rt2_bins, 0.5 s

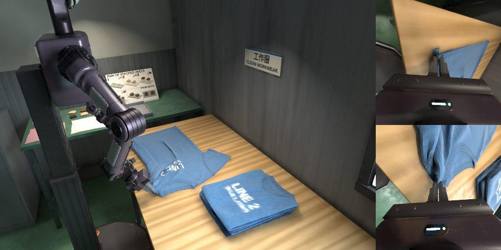R 263 -255 35, 58 1 -82, 78 -29 55, 3. L 254 355 34, 58 1 -81, 81 2 58, 5. Base. Camera 98 -1240 842, 31 84 -44, 92 -38 -6

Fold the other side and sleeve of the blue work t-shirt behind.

0 128 128 128 128 128 128 190 128 128 128 128 128 128 191 128 128 128
